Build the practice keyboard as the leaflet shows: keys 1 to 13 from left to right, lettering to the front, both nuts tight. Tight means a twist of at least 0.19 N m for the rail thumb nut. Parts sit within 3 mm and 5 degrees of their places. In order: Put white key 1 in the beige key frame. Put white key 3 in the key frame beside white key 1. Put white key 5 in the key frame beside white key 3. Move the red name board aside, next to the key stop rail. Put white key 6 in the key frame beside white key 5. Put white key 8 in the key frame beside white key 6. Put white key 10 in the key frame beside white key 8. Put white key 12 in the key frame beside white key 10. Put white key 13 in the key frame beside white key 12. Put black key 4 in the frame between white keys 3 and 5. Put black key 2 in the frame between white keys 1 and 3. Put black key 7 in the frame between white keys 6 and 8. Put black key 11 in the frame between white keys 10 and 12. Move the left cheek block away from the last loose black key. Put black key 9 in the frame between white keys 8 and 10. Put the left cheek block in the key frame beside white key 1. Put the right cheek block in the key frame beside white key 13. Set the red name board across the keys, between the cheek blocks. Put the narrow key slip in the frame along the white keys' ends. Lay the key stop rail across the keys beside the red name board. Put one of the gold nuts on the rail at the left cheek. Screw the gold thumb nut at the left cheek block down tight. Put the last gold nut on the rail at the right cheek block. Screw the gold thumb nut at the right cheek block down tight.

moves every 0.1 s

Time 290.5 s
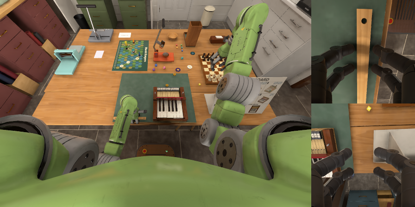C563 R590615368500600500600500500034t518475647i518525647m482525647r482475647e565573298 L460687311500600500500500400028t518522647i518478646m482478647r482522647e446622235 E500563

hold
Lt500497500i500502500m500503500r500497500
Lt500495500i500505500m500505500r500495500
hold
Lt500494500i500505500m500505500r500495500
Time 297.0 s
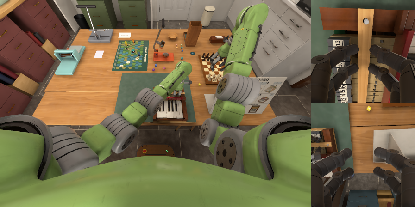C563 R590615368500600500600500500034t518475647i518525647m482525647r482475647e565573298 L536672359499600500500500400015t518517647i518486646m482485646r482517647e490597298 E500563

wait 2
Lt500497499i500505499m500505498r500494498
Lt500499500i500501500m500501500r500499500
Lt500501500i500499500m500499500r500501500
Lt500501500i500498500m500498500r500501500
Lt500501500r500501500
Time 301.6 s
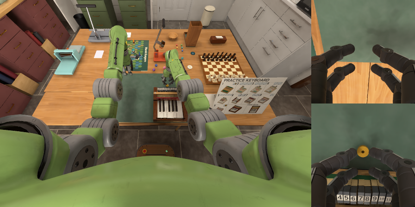C564 R523676387500600500600500508017t518483647i518517647m482517647r482483647e535596312 L448641385500600500500500400027t518522647i518479647m482479647r482522647e448589307 E500563

R500502498
Re500512501
Re500512501
L500499499
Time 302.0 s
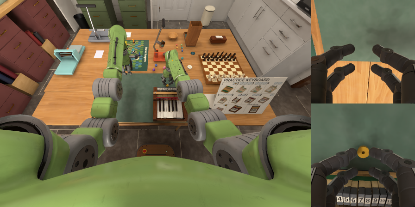C564 R522676388500600500600500508017t518483647i518517647m482517647r482483647e535598312 L447641385500600500500500400027t518522647i518479647m482479647r482522647e448590308 E500563

R501500499
R500508499
R500516500
R500518499
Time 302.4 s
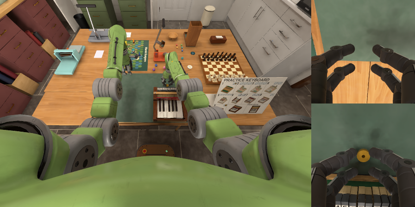C563 R522681388500600500600500508017t518483647i518517647m482517647r482483647e535597314 L447641385500600500500500400027t518522647i518479647m482479647r482522647e448589308 E500563

R501516499
R501515498
R501512498
R500506497
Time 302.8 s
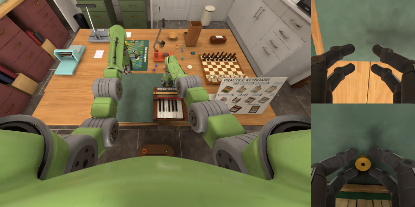C564 R522687388500600500600500508017t518483647i518517647m482517647r482483647e534596317 L447641385500600500500500400027t518522647i518479647m482479647r482522647e448589308 E500563

hold
hold
Rt500503500i500497500m500497500r500503500
Rt500505500i500495500m500495500r500505500
Rt500505500r500505500
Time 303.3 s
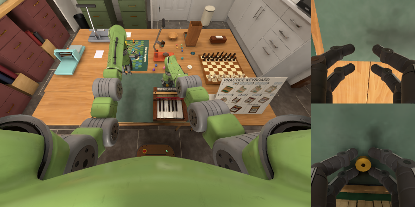C563 R522687389500600500600500508013t518486647i518515647m482517647r482485647e534596317 L447641385500600500500500400027t518522647i518479647m482479647r482522647e448589308 E500563

Rt500505500i500495500m500494500r500505500
R500500497500500500500t500505500i500495500m500493499r500505500
Rt500505500i500495500m500493499r500505500
Rt500505500i500495500m500493499r500506500
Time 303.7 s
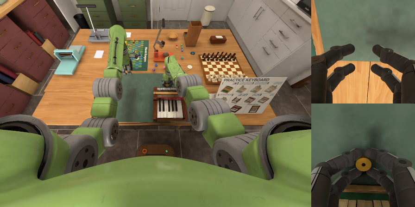C563 R522687389500600500600500508001t518492647i518509647m482512647r482490647e534595318 L447641385500600500500500400027t518522647i518479647m482479647r482522647e447590308 E500563

Rt500504500i500495500m500494500r500506500
Rt500501499i500498499m500498499r500502499
Rt500504498i500493497m500494497r500507497
Rt500507496i500488494m500489494r500511494
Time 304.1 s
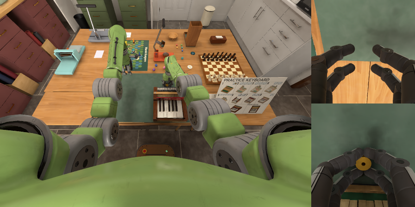C563 R522687389500600500600500508000t518494647i518507647m482508647r482492647e534595318 L447641385500600500500500400027t518522647i518479647m482479647r482522647e448589308 E500563

Rt500509496i500487494m500488494r500514494
Rr500511494
R502497497t500509496i500487494m500489495r500511495
R502489497e501507496
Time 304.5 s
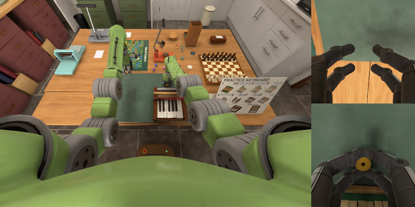C563 R522687389500600500600500508000t519495646i518506646m482507645r482495645e534596317 L447641385500600500500500400027t518522647i518479647m482479647r482522647e448589308 E500563

R501479497r500511495
R500466497
R499459495500499500500
R494455491500495500500
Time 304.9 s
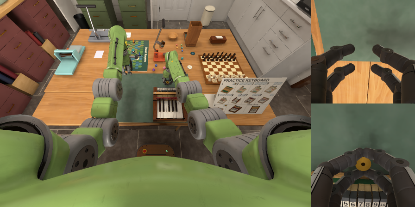C564 R522676388500600501600500509000t519495646i518506646m482507645r482495646e535600312 L447642385500600500500500400027t518522647i518479647m482479647r482522647e447590308 E500563

R488459483499489500500
R480471474499475499500
R472484466499461499500
R467491460499455500500
